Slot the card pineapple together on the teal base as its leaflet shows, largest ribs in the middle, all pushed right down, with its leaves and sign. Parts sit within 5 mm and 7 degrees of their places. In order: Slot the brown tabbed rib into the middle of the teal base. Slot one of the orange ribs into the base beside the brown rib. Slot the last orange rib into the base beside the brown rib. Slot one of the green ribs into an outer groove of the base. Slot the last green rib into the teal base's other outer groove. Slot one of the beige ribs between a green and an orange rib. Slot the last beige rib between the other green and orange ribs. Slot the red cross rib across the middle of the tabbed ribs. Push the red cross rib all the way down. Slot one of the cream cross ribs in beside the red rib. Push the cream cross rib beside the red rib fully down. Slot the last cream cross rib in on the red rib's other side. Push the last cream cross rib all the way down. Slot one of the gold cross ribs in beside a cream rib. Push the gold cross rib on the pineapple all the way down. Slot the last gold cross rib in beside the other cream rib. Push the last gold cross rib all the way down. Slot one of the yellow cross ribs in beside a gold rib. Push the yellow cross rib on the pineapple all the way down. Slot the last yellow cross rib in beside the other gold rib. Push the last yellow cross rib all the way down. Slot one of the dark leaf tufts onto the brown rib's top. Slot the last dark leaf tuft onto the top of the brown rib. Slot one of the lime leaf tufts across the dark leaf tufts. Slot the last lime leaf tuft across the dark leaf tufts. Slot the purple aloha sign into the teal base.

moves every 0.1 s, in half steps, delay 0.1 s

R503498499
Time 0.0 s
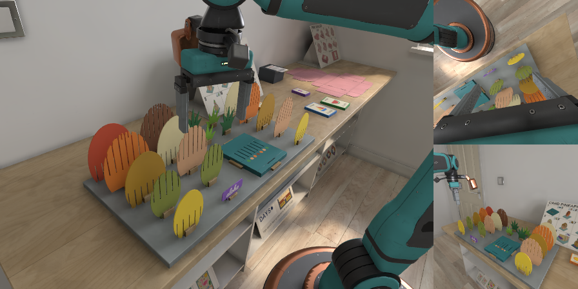C532 R499560356500600500414500449110

R503492499500496500500
R502484501500492500500
R496470509500484500500
R489456524500472500500
R480450540500462500500
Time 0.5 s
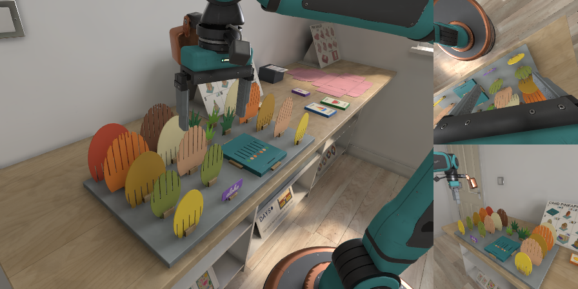C532 R498557357500600500417500445110

R472452556500456500460
R466462566500454500460
R461472573500452500460
R459480577500452500460
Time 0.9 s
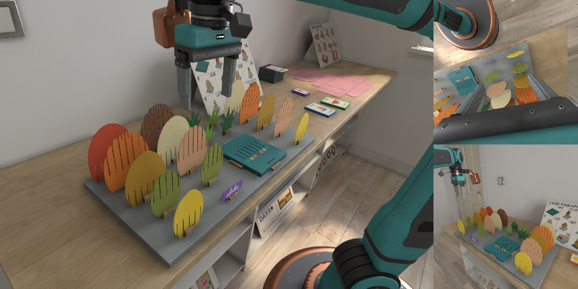C532 R494551364500600500429500429080

R459486578501452503460
R458492580501452503479
R458496580501450503500
R456502580502450501500
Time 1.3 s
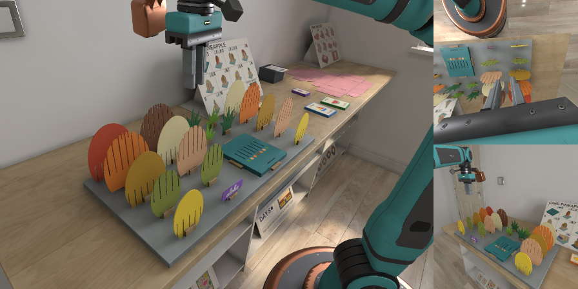C532 R487548378500600500454500411020

R458504580500450500500
R458510580500452500500
R459510578500452500500
R459514578502452501500
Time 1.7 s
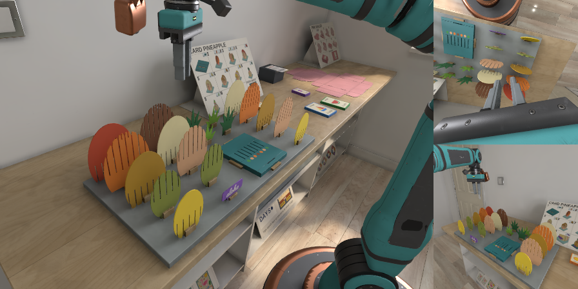C532 R480549389500600499476499403020

R459518578502450501500
R459522577502450501500
R459524577500450500500
R460528575500452500500
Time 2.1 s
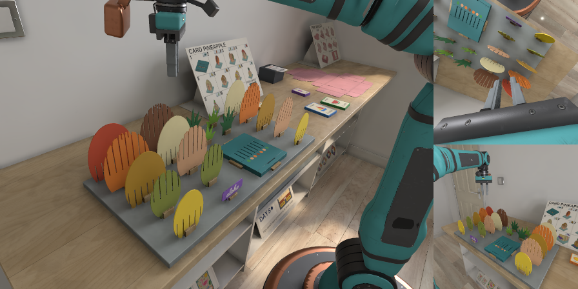C532 R473553403500600500506500400020

R460530575500452500500
R464536572502452501500
R464540570502452501500
R465546568501450503500
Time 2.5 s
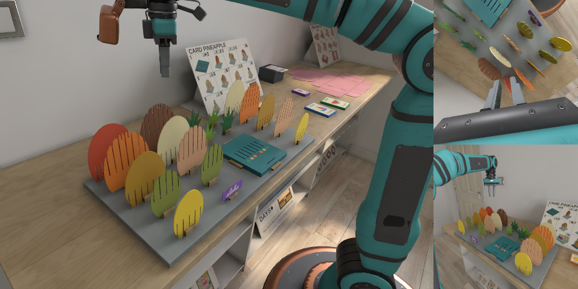C532 R467557414500600500529499404020

R466550564499450502500
R469556557500452500500
R474562550500454500500
R481562538500458500500
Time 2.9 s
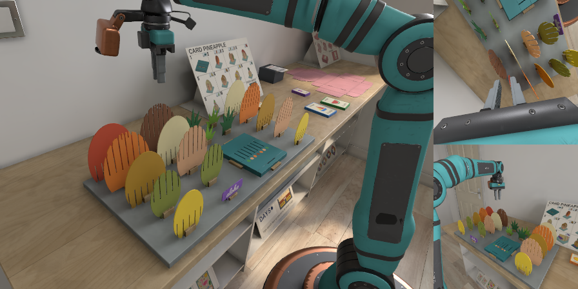C532 R461565424500600500554500416020

R487558527500464500500
R494548515502470501500
R498536510502478501500
R500526504500484500500
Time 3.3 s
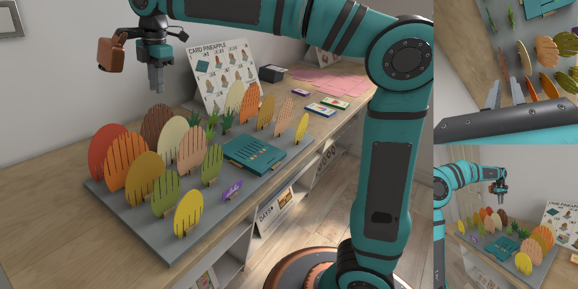C532 R458576429500600500572500430020

R501518503
R502510501
R503504499
hold
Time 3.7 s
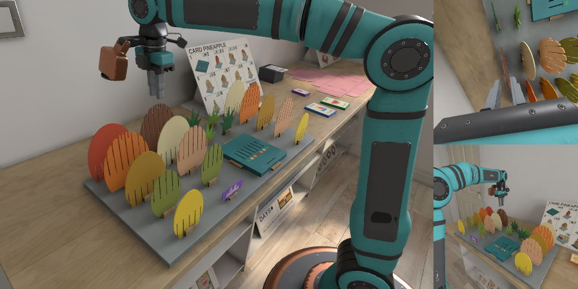C532 R458579430500600500575499434020

hold
R503500499
R503512499
R503524499
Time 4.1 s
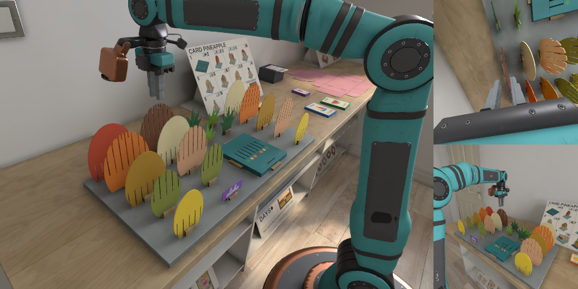C532 R458580430500600500575499434020

R503536499
R503542499
R503538499
R504532500
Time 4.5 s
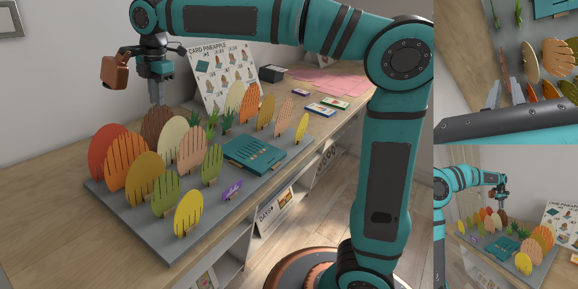C532 R458586430501600500575499434020

R503520499
R503512499
hold
hold
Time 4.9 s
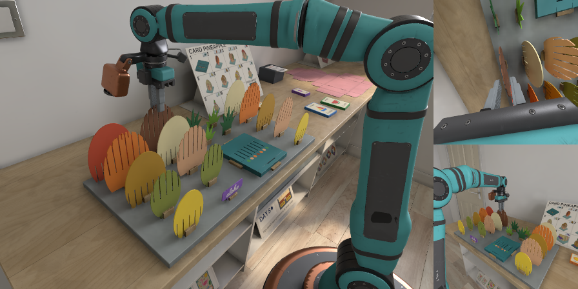C532 R458589430500600500575499434020

hold
R503498499501500503480
hold
hold
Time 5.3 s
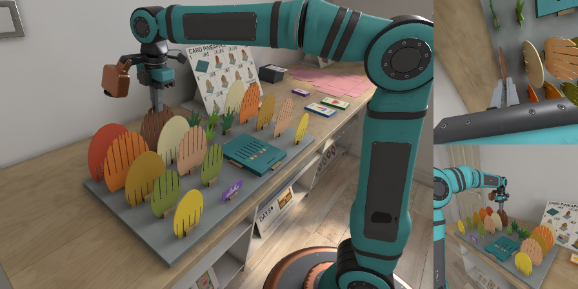C532 R458589430500600500575500434002

R502496501500500500500
R502484501
R504460501
R504434500500504500500
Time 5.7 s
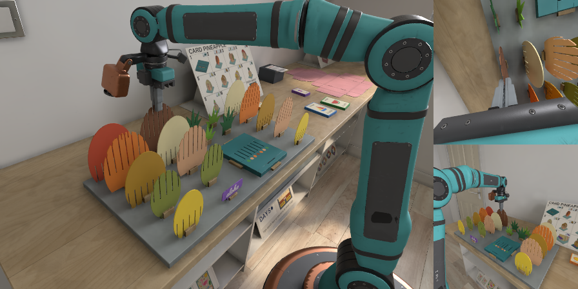C532 R458588430500600500575500434001

R507416498500512500500
R513402499500524500500
R523392501500536500500
R538386502500546500500
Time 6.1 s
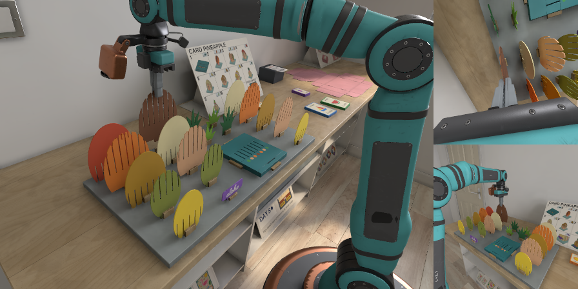C532 R459576430500600500570500428001

R555386502500550500500
R571394504500552500500
R587404504500552500500
R597418505500552500500
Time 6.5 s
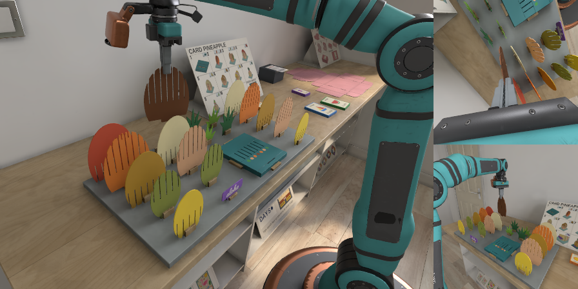C532 R467559430500600500548500412001

R607430505500552500500
R616444506501552498500
R620456506501552498500
R624470506501552498500
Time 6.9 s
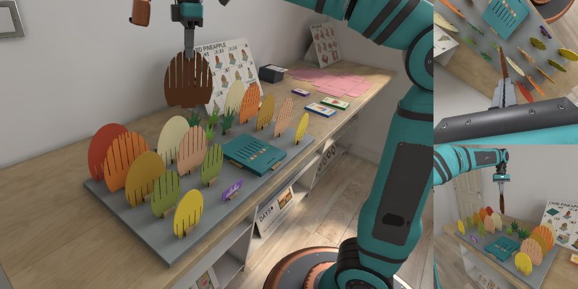C532 R486548431500600500518500402001

R626482506500550500500
R628496507500550500500
R628508507500552500500
R624524506501552498500
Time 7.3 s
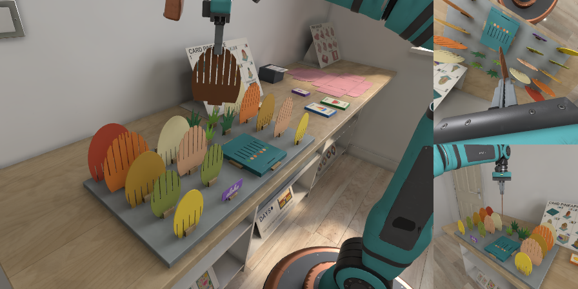C532 R505547432500600499490499401001

R618540505501552498500
R609556506501552498500
R599572504500552500500
R583588502502552501500
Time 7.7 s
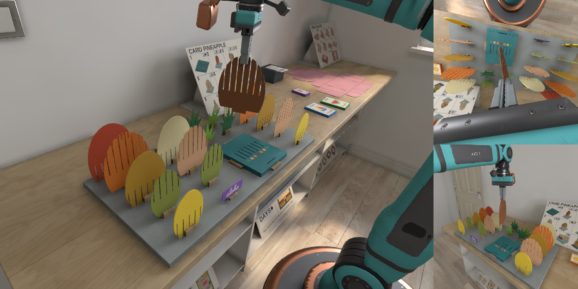C532 R523555433500600499462499408001

R566600502503552499500
R545606500503546499500
R528604500501538498500
R515594499500526500500
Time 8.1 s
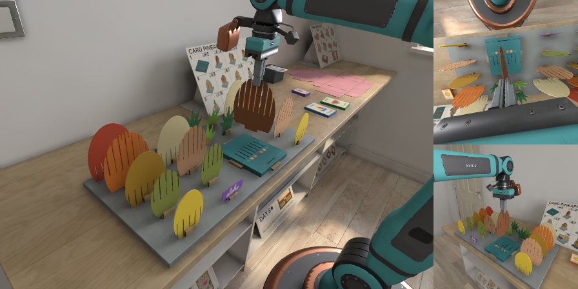C532 R531569433500600500441500419001

R507578498
R503558497
R501538496
R501522498
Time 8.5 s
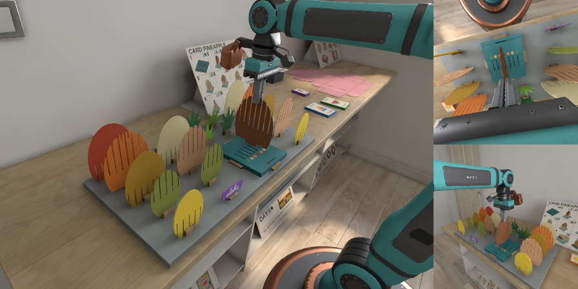C532 R532582433500600500434500424001

hold
hold
R503500499
hold
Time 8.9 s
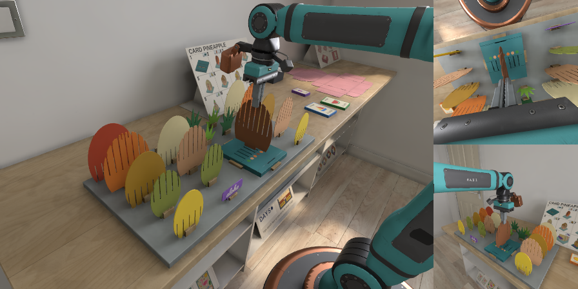C532 R532583433500600500434500424001

hold
hold
hold
hold
R501496496
hold
hold
hold
R503498499
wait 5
R500502500
R499506502
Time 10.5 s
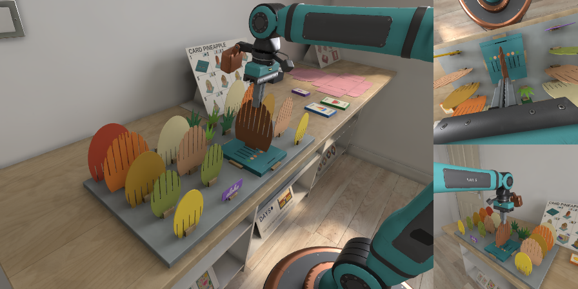C532 R532583433500600500434500424001

R499508502
R499508502
R500508500
R501508498
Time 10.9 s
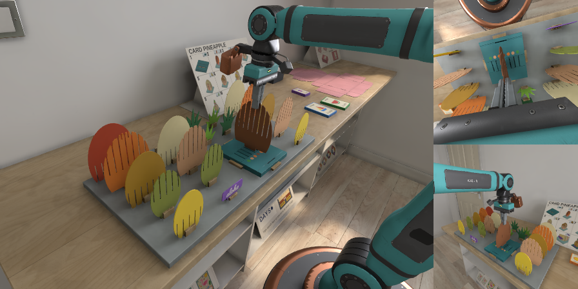C532 R532585434500600500434500424001

R501510498
R501512498
R501510498
R503510499
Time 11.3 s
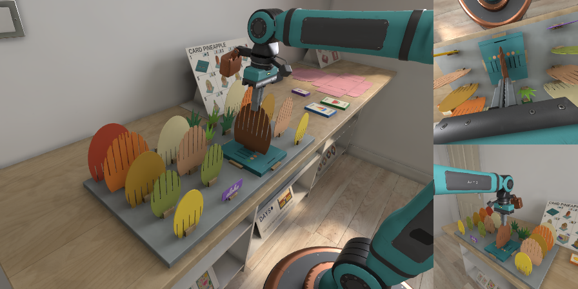C532 R532587434500600500434500424001

hold
hold
hold
hold
R501498498500502500518
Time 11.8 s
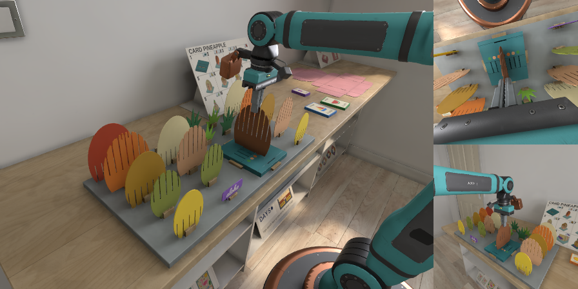C532 R532588434500600500434499424001

hold
hold
hold
hold
hold
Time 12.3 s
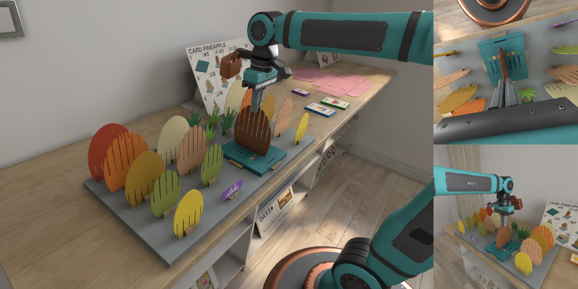C532 R532588434500600500434500425014

hold
hold
R501492498
R501478498
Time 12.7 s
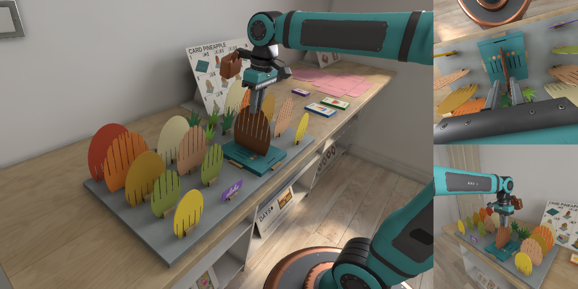C532 R532588434500600499434499425019

R502458501500494500500
R503436503500486500500
R504424512500474500500
R503422525500464500500
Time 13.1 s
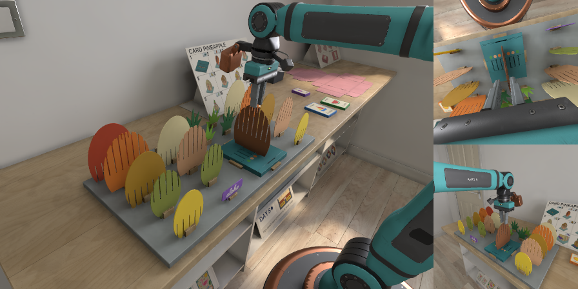C532 R532581434500600500437499422019

R504430540500454500500
R505440553500450500500
R508450563500448500500
R508460572500448500500
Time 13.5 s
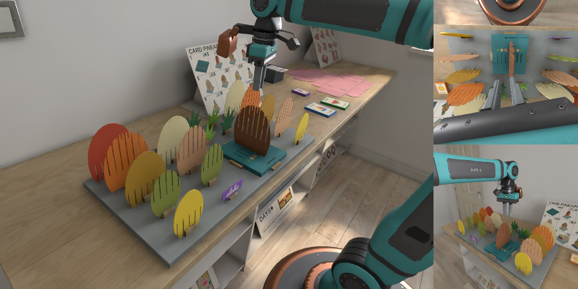C532 R532571440500600499457499410019

R509470576502448501500
R510476579502448501500
R509482581502448501500
R509488583500448500500
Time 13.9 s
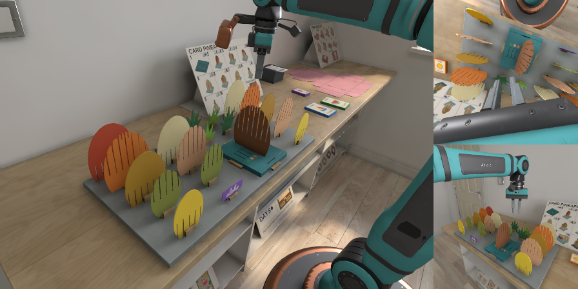C532 R533566453499600500485500401019

R509494583501448498500
R509500583501448498500
R509504583500448500500
R509508583502448501500
